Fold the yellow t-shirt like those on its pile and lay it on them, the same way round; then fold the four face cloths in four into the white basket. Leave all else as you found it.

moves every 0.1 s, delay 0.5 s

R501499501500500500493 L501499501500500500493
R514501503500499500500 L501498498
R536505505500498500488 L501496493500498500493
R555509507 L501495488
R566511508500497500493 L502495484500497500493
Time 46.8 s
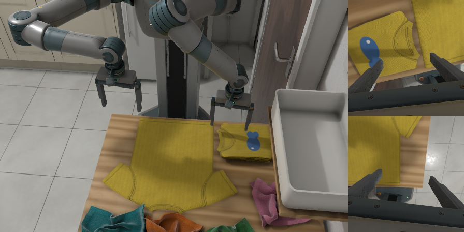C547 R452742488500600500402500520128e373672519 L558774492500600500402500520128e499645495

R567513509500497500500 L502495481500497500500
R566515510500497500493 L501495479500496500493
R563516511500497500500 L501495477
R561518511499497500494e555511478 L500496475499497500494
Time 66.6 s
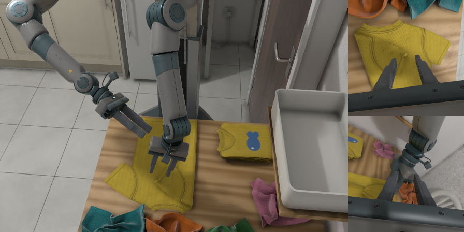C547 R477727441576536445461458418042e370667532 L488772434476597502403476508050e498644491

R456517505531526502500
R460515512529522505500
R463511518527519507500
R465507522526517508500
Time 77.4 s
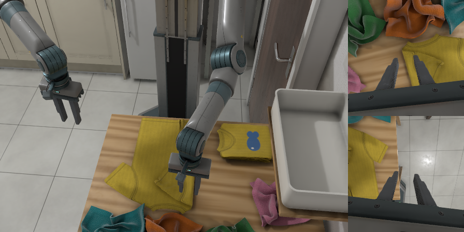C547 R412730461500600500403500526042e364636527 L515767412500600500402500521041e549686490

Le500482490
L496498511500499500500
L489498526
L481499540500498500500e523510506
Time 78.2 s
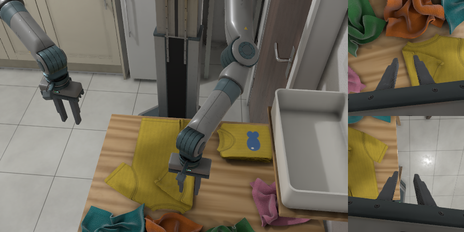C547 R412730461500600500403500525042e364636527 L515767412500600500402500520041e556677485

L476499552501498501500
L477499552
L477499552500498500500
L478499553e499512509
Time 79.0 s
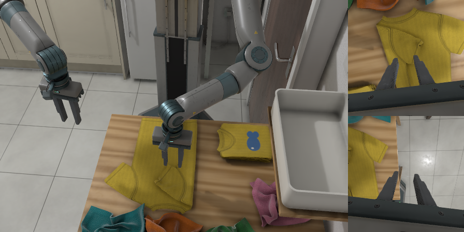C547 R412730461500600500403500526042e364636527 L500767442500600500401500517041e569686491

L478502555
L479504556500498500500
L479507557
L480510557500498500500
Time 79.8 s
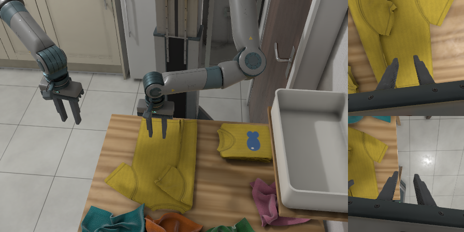C547 R412730461500600500403500525042e365636527 L485768476500600500401500513041e567696498

L481520559501498501500
L485516548
L491510531
hold
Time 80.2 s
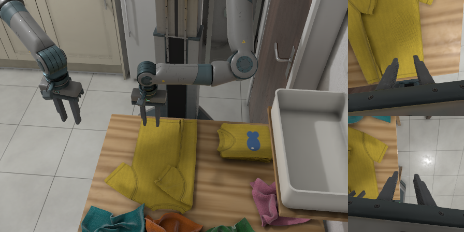C547 R412730461500600500403500526042e365636527 L477772494500600500401500511041e562703503

L500501504500500500500
hold
hold
hold
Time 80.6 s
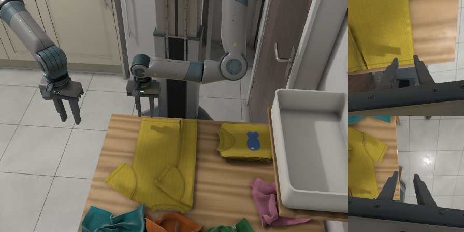C547 R412730461500600500403500525042e365636527 L471778513500600500400500509041e556710512

hold
hold
L501499500
hold
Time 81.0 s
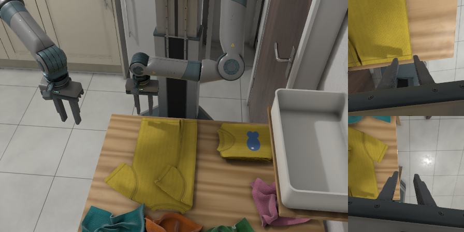C547 R412730461500600500403500525042e365636527 L470779516500600500400500508041e555712513

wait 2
Le499496494
Le497486482
Le495474470
L500499501e492465463
Le490460461
Le487458462
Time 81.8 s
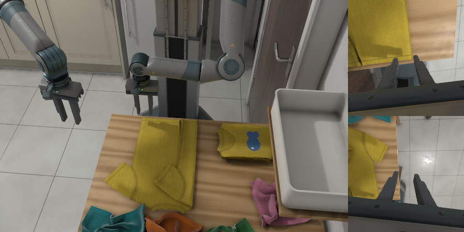C547 R412730461500600500403500526042e365636527 L470779516500600500400500508041e555712513

Le484456464
L502499501e481455467
Le478453469
Le476453472
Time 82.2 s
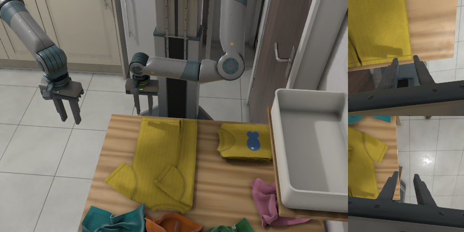C547 R412730461500600500403500526042e365636527 L469779516500600500400500508041e554706506

Le472452476
Le470452479
Le467450482
Le464452486
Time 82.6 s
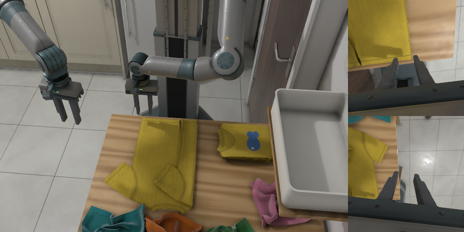C547 R412730461500600500403500525042e365636527 L469779516500600500400500508041e549692494

Le461452490
L502499501e458453495
L502499500e465461498
Le477475500
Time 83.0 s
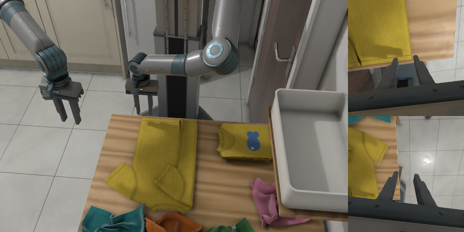C547 R412730461500600500403500526042e365636527 L469779516500600500400500508041e540677486

hold
hold
hold
hold
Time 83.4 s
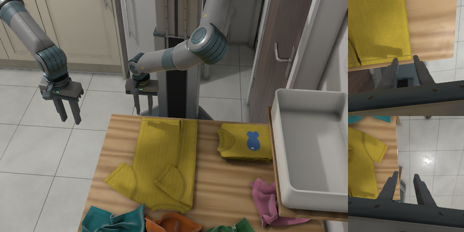C547 R412730461500600500403500526042e365636527 L469779516500600500400500508041e528661482

hold
hold
L499499503 B501500502
L497499505500501500500 B502500506
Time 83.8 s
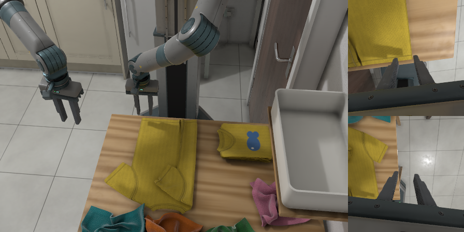C547 R412730461500600500403500525042e365636527 L469779516500600500400500508041e523655482

L495499507500502500500 B503500510
L493500509500503500500 B505500514
L490500512500504500500 B506500517
L488500514500505500500 B507500519
L486499516500506500500 B507500520
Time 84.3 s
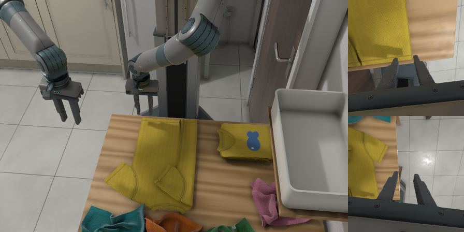C547 R412730461500600500403500525042e365636527 L469779516500600500400500508041e523655482

L486499517500506500500 B508500522
L485499518500506500500 B508500522
L485499517500505500500e482502507 B508500522
L486499516500505501500e481501507 B507501520
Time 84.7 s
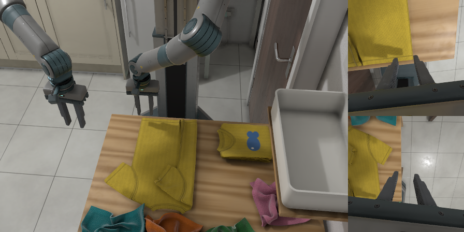C547 R417730456500600500402500522042e368636520 L470779515500600500400500507041e524656482

L487499515499505501500e484501506 B506501518
L489499513499504500500e487501505 B505500515
L491499512500504500500e488502505 B504500513
L493499509 B503500509
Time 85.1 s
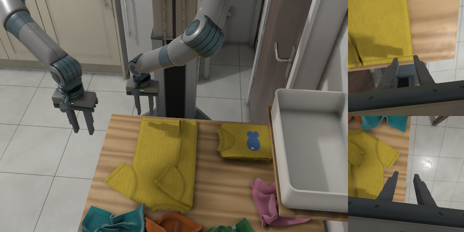C547 R426730448500600500401500515042e373636508 L470780515500600500400500507041e526657482

L496499506 B502500505
hold
hold
hold
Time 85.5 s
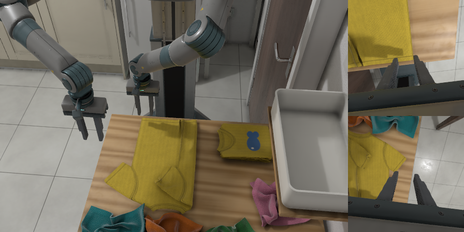C547 R435730441500600500401500510042e378636499 L470780515500600500400500508041e527657483

hold
hold
R501501501
R501503501e502506499 Le501501499
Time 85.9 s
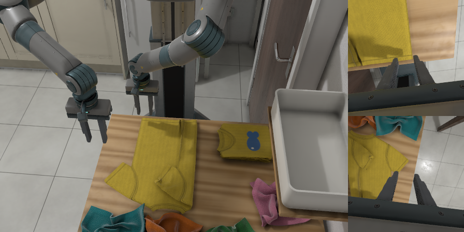C547 R438730439500600500400500508042e380636496 L470779516500600500400500508041e526658484

R501506501e502509499 L501498501e501501498
R501509501e502512499 Le501502497
R501511501e502514499 Le501502496
R501513501e502517499 Le501503496
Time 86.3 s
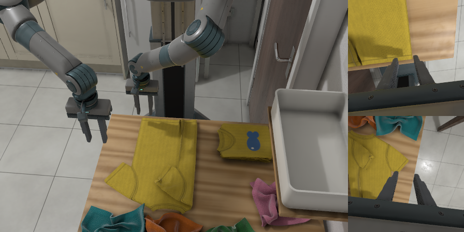C547 R438730439500600500400500508042e380636496 L470779516500600500400500508041e526658484

R501516501e502519499 Le502504496
R501518501e502521499 Le502505496
R501521501e502523499 Le502505495
R501523501e502526499 Le502505495
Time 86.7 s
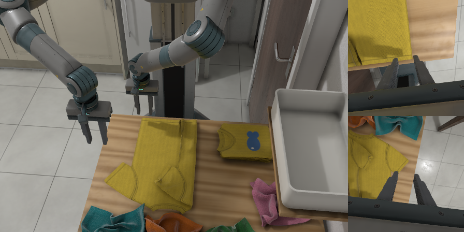C547 R438733439500600500400500508042e380638496 L470779516500600500400500508041e526658483

R501524501e502527499 Le502505495
R501525502e502528499 Le503505495
R501527502e502528499 Le503506496
R501527502e503528499 Le503506496
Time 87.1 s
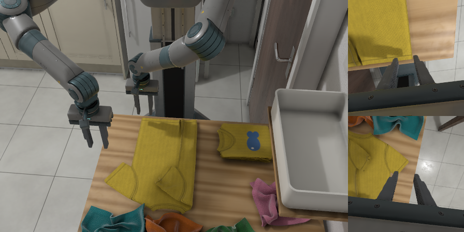C547 R438739439500600500400500508042e380643496 L470779516500600500400500508041e527659482

R501525501e503527498 Le503505496
R501526501e503528498 Le503506496
R501527501e502530498 Le504507496
R501528501e502531499 Le504507497
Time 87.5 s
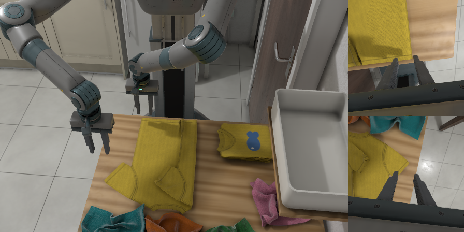C547 R438747439500600500400500508042e380651496 L470779516500600500400500508041e527661480

R501525501e502528499 Le504506497
R501524501e502527499 Le504506498
R501522501e502525499 Le503506498
R501522501e502525499 Le504506498
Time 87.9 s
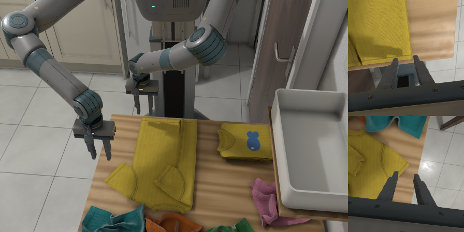C547 R438756439500600500400500508042e380660496 L469779516500600500400500508041e528663479

R501521501e502524498 Le504505499
R501522501e501525498 Le505506499
R501521501e501526499 L501500501e505507499
R501520501e501526499 Le505507499
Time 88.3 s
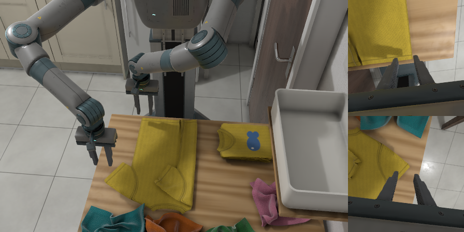C547 R438765439500600500400500508042e380669496 L470779516500600500400500508041e529664478

R501518501e501523499 Le505507499
R501516501e502520499 Le504505500
R501513501e502516499 Le503505500
R501511501e502514499 L501500501e503504500
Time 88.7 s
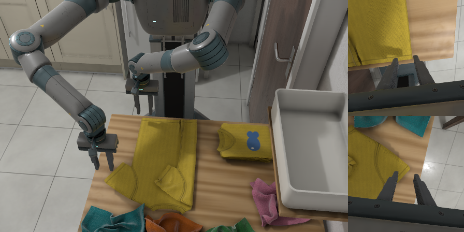C547 R438772439500600500400500508042e380676496 L469779516500600500400500508041e530666478

R501508501
R501506501
hold
L501500501
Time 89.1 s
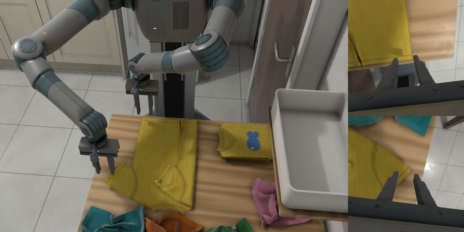C547 R438779439500600500400500508042e380683496 L470779516500600500400500508041e531668478

hold
hold
R500509503500500500497 L499513502
R500519504500500500496 L498524503500500500497
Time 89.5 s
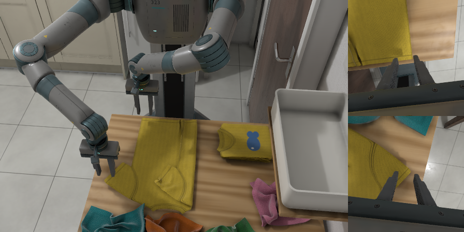C547 R438781439500600500400500508042e380687496 L470779516500600500400500508041e532668478

R499525504 L497531503
R500524503 L497529502
R500520502 L499523502
R501515502 L500518502e503524499
R500511502 L501512501e507522498
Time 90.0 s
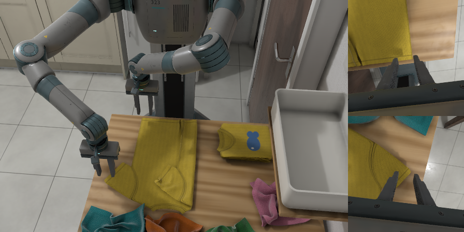C547 R438782439500600500400500508039e380687496 L469780516500600500400500508041e532669478

R501508501500500500493 L502508501500500500492e509522498
R504504500 L504504500e509515498
R507502501500500500489 L507502500500500500489e509508498
R508502501 L508501500
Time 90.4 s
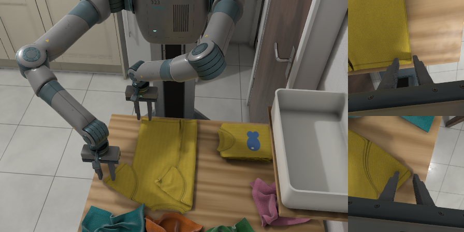C547 R437790440500600500400500508038e381692496 L468790516500600501400500508038e529677478

R508502501500500500491 L509501500500500500491
R508502500 L508501500
R507502500500500501495 L508501500500500500495
R507502501 L507501500
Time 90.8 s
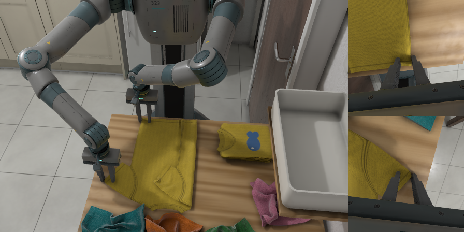C547 R438793440500600500400500508031e381694496 L469793516500600501400500508030e531683478

R506502501500500500503 L507501499
R505502501
hold
hold
